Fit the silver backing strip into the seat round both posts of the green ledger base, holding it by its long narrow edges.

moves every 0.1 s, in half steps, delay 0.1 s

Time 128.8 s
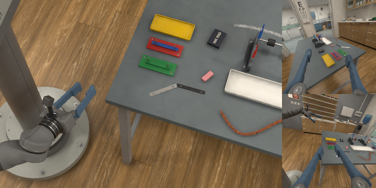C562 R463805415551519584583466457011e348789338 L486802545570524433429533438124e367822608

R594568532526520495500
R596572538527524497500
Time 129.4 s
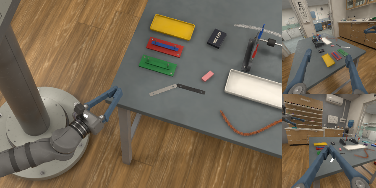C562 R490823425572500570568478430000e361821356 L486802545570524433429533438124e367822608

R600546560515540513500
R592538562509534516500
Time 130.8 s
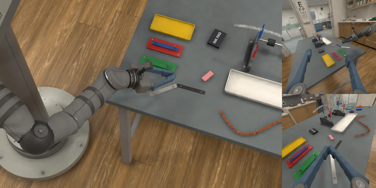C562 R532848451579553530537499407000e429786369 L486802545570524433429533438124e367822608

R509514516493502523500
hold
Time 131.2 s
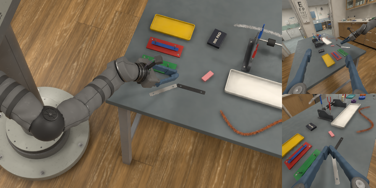C562 R533849453575560529536500407000e435780374 L486802545570524433429533438124e367822608

hold
R501510502
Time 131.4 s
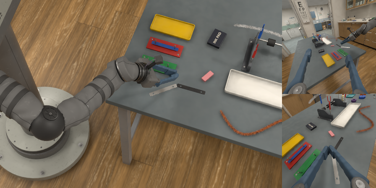C562 R533849453575560529536500407000e435780374 L486802545570524433429533438124e367822608

R501524506
R500542509501500502500
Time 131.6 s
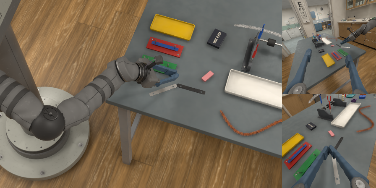C562 R533852453575560529536500407000e435781374 L486802545570524433429533438124e367822607

R501552513
R501552513
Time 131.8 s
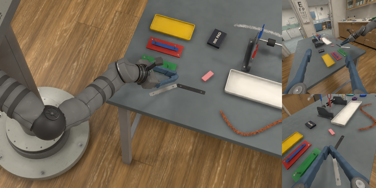C562 R533857454574560529536500407000e435784376 L486802545570524433429533438124e367822607

R501546511
R501534506
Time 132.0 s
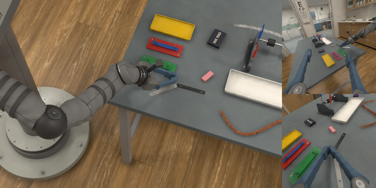C562 R533861455574561529536500407000e435787378 L486802545570524433429533438124e367822607

R499524503500502500500
R506512489500508500500
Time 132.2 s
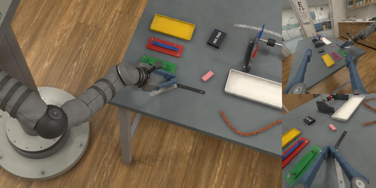C562 R533862455574560529535500407000e435789379 L486802545570524433429533438124e367822607

R510506478500518500500
R515508465500528500500
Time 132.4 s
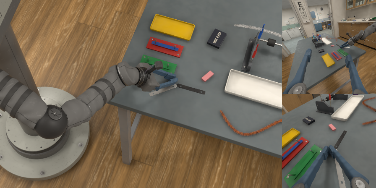C562 R533862455575560526532501405000e435790379 L486802545570524433429533438124e367822608

R517508459498534501500
R514508458498538501500
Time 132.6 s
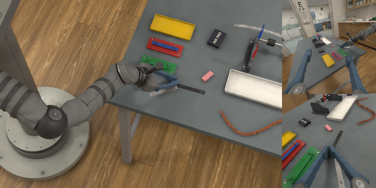C562 R535862451578561516520501402000e435792380 L486802545570524433429533438124e367822608

R512508459498540501500
R512508455497542499500
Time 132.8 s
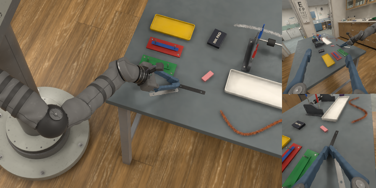C562 R536862448579561509511501401000e435794382 L486802545570524433429533438124e367822608

R508508459500540500500
R504508456498540501500
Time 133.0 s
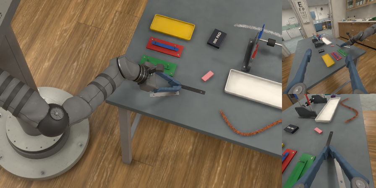C562 R537862444579561497496501400000e435797384 L486802545570524433429533438124e367822608

R502508457500540500500
R501508453497542499500
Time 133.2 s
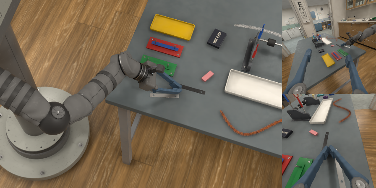C562 R537862441578561488484501401000e435799387 L486802545570524433429533438124e367822608

R499508454497542499500
R497508460498536501500
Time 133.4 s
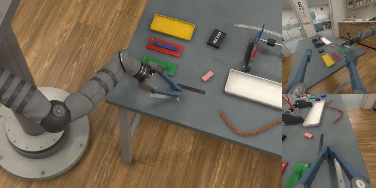C562 R537862439577561480475501403000e435801390 L486802545570524433429533438124e367822608

R497508464498530501500
R497500475498518501500
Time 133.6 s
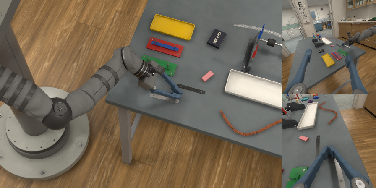C562 R537862436574561472464501407000e436802392 L486802545570524433429533438124e367822608

R499488489
R503466488
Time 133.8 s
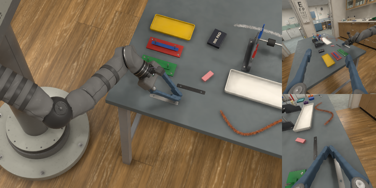C562 R536862435573561470462500407000e436803392 L486802545570524432429533438124e367822608

R507448486500498500500
R507450477500492500500
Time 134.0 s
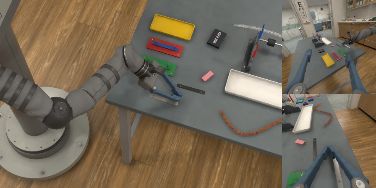C562 R537856433574561470463500407000e436801391 L486802545570524432429533438124e367822608

R509466472500488500500
R507482477
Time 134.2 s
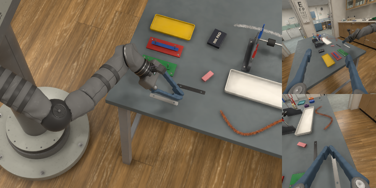C562 R538854431575561473466500406000e435798387 L486802545570524433429533438124e367822607

hold
R499500498500498500500
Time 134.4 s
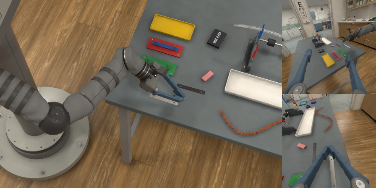C562 R538853430575561474467500405000e435797385 L486802545570524433429533438124e367822607

hold
hold
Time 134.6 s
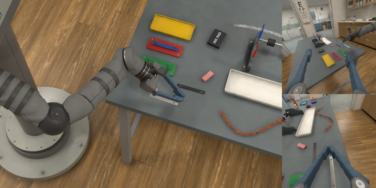C562 R538853430575561474468500405000e435797385 L486802545570524433429533438124e367822607

R502508499
R505518498500502500500
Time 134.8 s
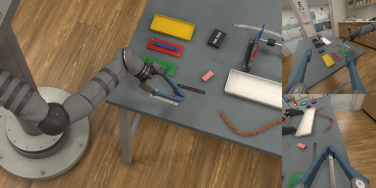C562 R538853430575561474468500405000e435797385 L486802545570524433429533438124e367822608

R507530497500504500500
R509538496500504500500
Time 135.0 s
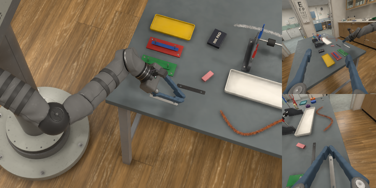C562 R539855429575561473467500406000e435798386 L486802545570524433429533438124e367822608

R507538497499504498500
R507534497
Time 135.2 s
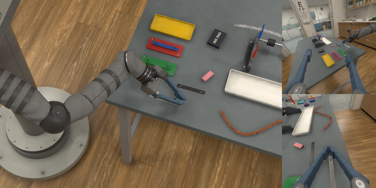C562 R539859429575561472465500406000e435800388 L486802545570524433429533438124e367822608

R505526498
R500522500500502500500
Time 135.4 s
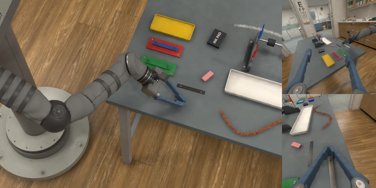C562 R540862429575560472465500406000e435801389 L486802545570524433429533438124e367822608

R479514507
R458512515e488510488
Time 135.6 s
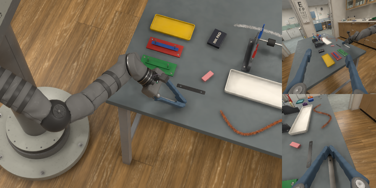C562 R539862429575559471464500407000e435802389 L486802545570524433429533438124e367822608

R442512522
R442510522
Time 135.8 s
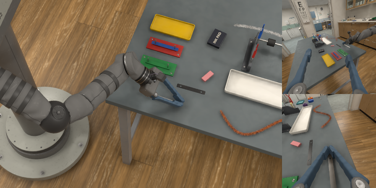C562 R534862431575559471464500407000e434803388 L486802545570524432429533438124e367822608

R467504510
R490498502
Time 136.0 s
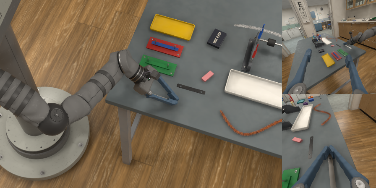C562 R532862432575559471464500407000e433804387 L486802545570524432429533438124e367822608

R502504499
R500510500
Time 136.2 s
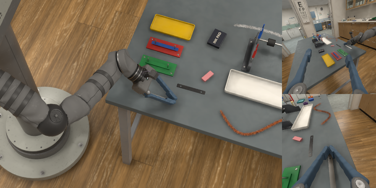C562 R532862432575560471464500407000e433803387 L486802545570524432429533438124e367822608

R479512507
R459512516
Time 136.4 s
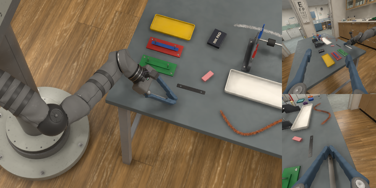C562 R532862432575559471464500407000e432804387 L486802545570524433429533438124e367822608

R442512522
R440512523
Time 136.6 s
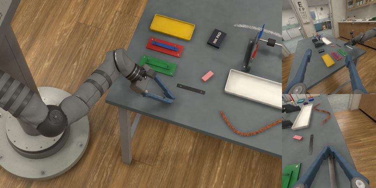C562 R526862434575559471464500407000e431805386 L486802545570524432429533438124e367822608

R456510515
R476508506
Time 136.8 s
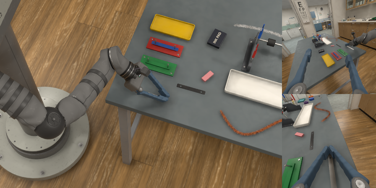C562 R523862435575559471464500407000e430807385 L486802545570524432429533438124e367822608

R492500501
R498488501
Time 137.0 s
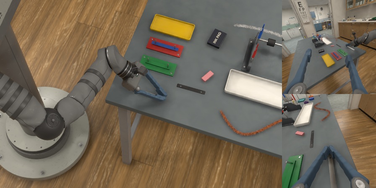C562 R522862435575560471464500407000e429807385 L486802545570524432429533438124e367822608

R504478498
R510470498
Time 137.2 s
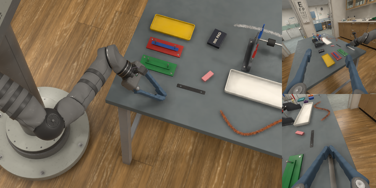C562 R523859435575560471464500407000e430806385 L486802545570524433429533438124e367822608

R507478497
hold
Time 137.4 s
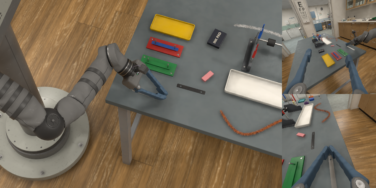C562 R523858435575560471464500407000e430805384 L486802545570524433429533438124e367822608

hold
hold
